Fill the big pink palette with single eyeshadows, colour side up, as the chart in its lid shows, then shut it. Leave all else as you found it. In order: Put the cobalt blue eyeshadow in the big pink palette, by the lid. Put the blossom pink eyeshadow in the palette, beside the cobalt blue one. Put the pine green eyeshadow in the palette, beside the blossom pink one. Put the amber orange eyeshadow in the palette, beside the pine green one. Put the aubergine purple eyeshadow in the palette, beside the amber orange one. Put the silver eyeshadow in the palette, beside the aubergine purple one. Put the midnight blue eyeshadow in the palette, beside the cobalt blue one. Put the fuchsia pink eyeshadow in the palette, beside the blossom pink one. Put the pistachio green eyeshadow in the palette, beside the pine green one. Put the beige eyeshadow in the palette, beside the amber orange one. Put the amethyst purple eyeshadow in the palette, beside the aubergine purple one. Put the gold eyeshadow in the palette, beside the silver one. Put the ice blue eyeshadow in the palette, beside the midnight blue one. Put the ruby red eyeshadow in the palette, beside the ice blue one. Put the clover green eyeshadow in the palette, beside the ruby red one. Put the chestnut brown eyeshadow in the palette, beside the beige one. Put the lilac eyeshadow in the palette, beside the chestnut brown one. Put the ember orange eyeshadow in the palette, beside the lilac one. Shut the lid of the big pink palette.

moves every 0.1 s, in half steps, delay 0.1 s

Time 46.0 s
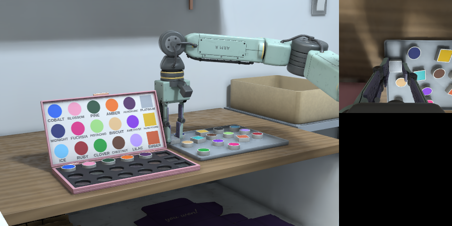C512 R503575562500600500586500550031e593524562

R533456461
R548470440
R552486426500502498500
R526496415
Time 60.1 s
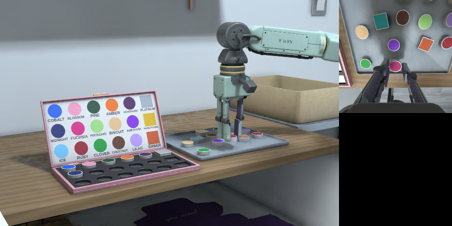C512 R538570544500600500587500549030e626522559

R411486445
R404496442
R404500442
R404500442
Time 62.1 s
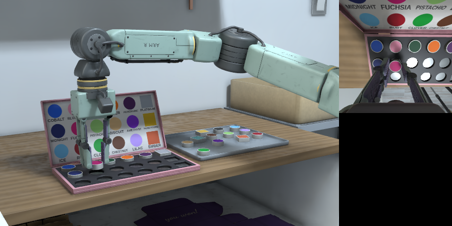C512 R460574496500600500587500549030e542519535

hold
R502508500
R502516500
R500520502
R500516502
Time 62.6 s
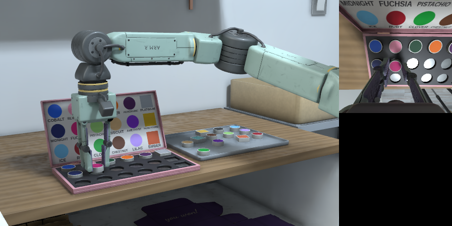C512 R461576496500600500587500549030e542520536

R500510500
hold
R500500500
hold
R500500500500500500505
hold
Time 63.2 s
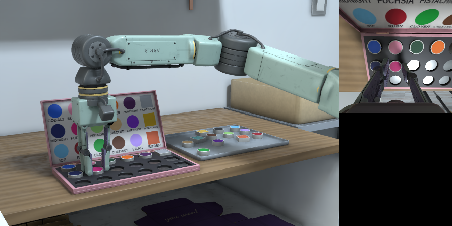C512 R461577496500600500587500549030e542521536

hold
hold
hold
hold
R500484500
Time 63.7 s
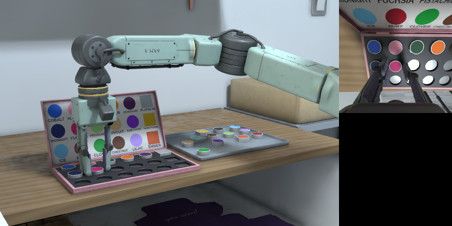C512 R461577496500600500587500549035e542521536

R505468505
R525460520
R548462539500500500504
R569474556
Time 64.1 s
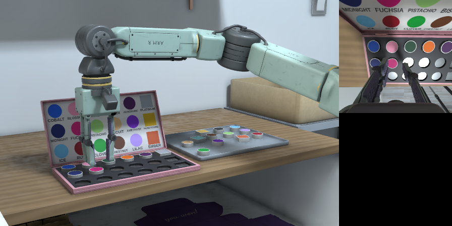C512 R466570500500600500587500549036e547517540

R578488563
R583496566
R585498566
R585500568
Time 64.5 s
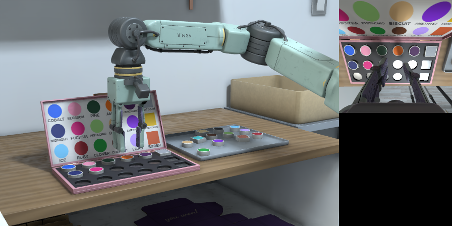C512 R482568514499600500587501549039e565516551

R585500570
R583502566
R585502568
R585500568e596500520
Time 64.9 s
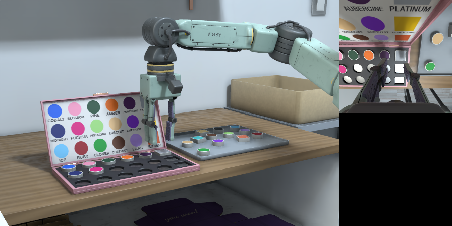C512 R500569528499600500587501549039e585517559

R581500569
R579500571
R578500573
R575500580
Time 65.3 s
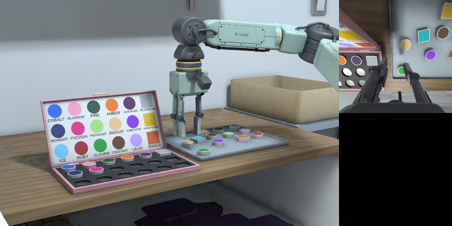C512 R517568543499600500587501549039e606518561

R571500580
R567502585
R563500586
R562502588
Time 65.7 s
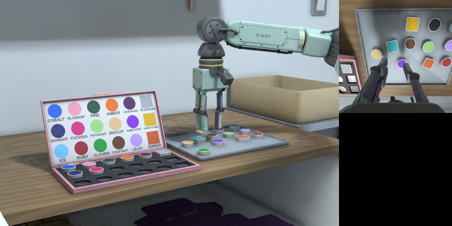C512 R531569560499600500587501549039e621522560

R561506586
R551516573
R539522557
R521524531
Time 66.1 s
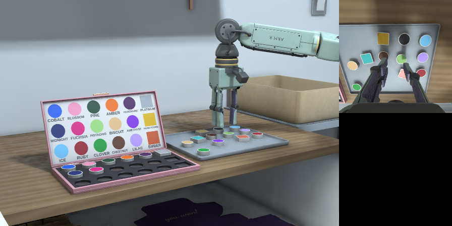C512 R542571576500600500587501549039e630525559

R508520511
R500510500
hold
R500500500
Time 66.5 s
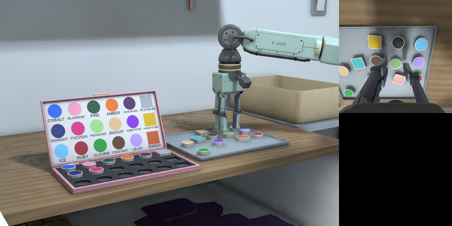C512 R543574577500600500587500549039e631527559

hold
R500502500
R500512500
R500524500
R500522500
R500512500500502500488
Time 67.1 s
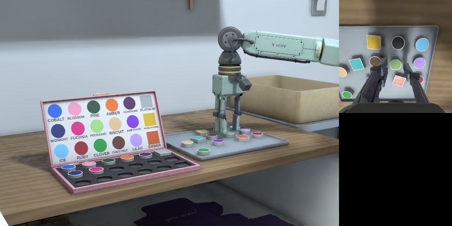C512 R543577577500600500587500549039e631528559

hold
R500500500500500500500
hold
R500498500
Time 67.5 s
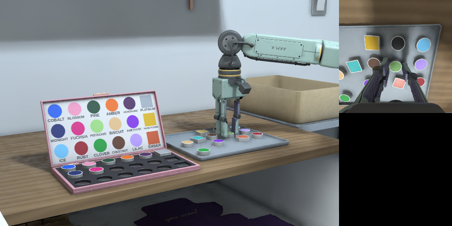C512 R543578577500600500587500548031e631528559

hold
hold
hold
hold
R500484498
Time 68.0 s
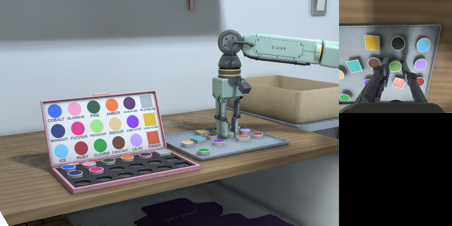C512 R543578577500600500587500548030e631528559

R495468495
R482458476
R467458452
R451470430
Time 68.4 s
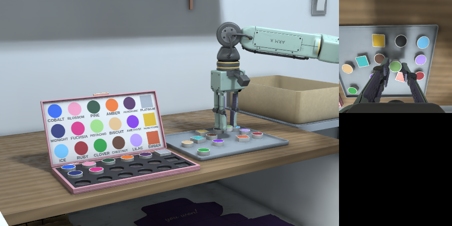C512 R540570572500600500587500548030e628524559

R441484418
R437494414
R434498411
R435500415
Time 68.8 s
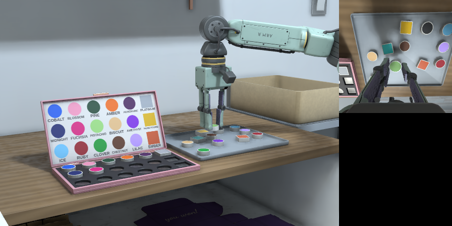C512 R527568555500600501587500548030e616520561

R433500417
R427500420
R426502424
R422500427
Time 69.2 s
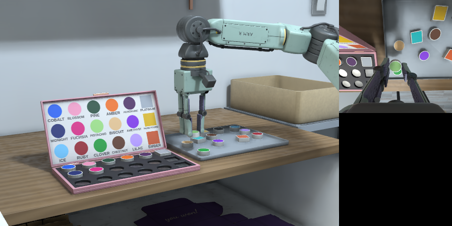C512 R512568538500600500587499548030e599517561

R418500427
R419500429
R419500429
R417500430
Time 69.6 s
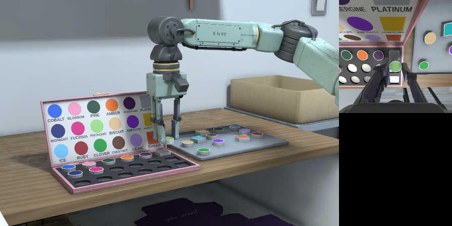C512 R495568523501600500587499548030e578516556

R419500431
R419502429
R421506433
R433514441
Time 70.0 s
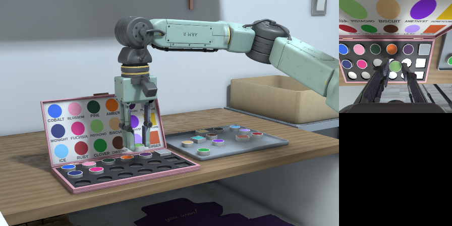C512 R478569508501600500587499548030e559515548

R449522455
R470524476
R489520494
R500512500
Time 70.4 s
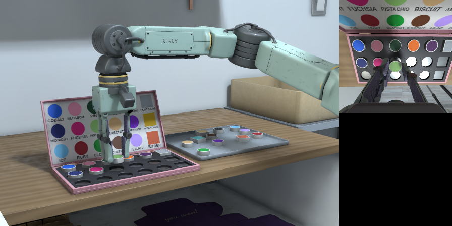C512 R471573502500600500587499548030e551518543

hold
hold
hold
R500508500
R500516500
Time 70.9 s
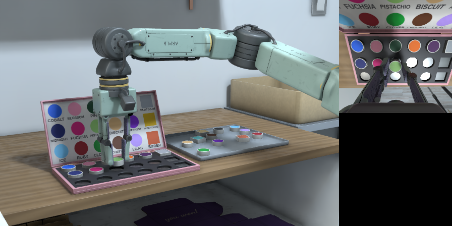C512 R471574502500600500587500548030e551518544

R500520500
R500514502
R500508500
R500504500
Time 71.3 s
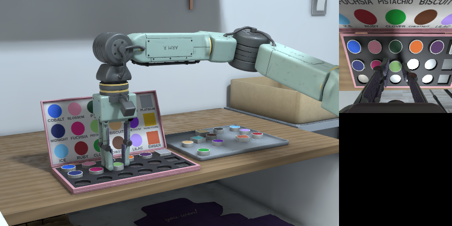C512 R471577502500600500587500548030e551520544

hold
hold
R500500500500500500510
R500500500500500500504
hold
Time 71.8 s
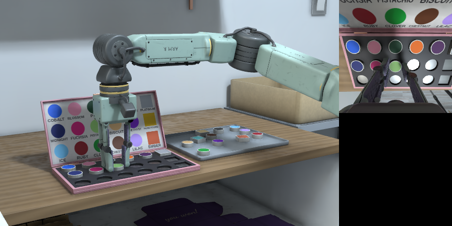C512 R471577502500600500587500549032e551520544

hold
hold
hold
R500484502
R505468505
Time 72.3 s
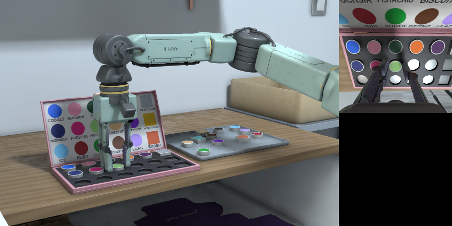C512 R471576502500600500587500549035e551519544

R526460522500498500500
R549462541500496500504
R569476558500494500500e577482541
R579488567500494500500
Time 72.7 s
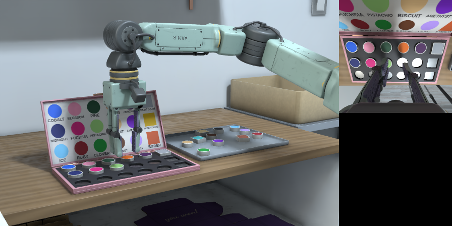C512 R480569509499600500586500551039e561515549

R586496572500494498500
R584500572498494498500
R584502572500494498500
R584500572500496498500
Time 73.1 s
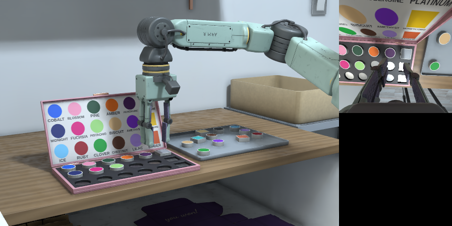C512 R497569524499600500584501555039e581516558

R584500574500496498500
R576500576500494498500
R561502586500494498500
R542502591500494500500
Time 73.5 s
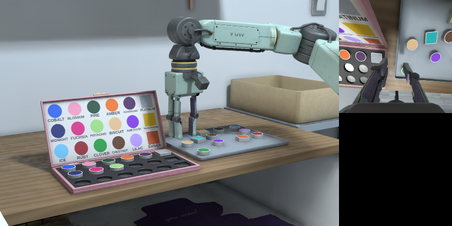C512 R513568541500600500582500558039e601519561

R510514577
R486524557502496498500
R482528529502496498500
R491522509
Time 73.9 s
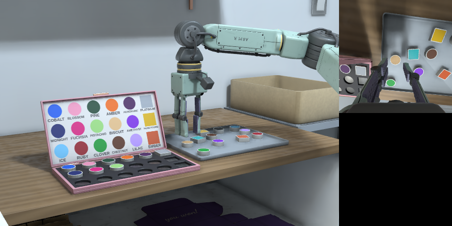C512 R513572553501600499580500560039e602522562

R498512500
hold
hold
hold
R500512500
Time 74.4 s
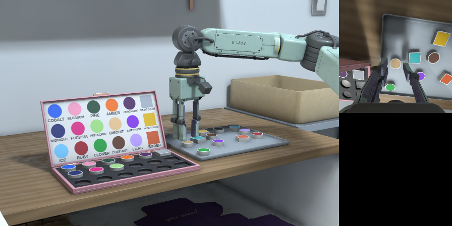C512 R513574553500600500580500560039e602523562

R498524500
R500522500
R500510500500500500489
hold
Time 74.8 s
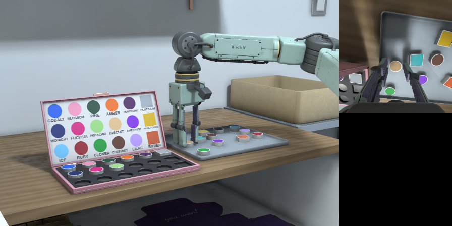C512 R513578553500600500580500560038e602525563

hold
hold
hold
hold
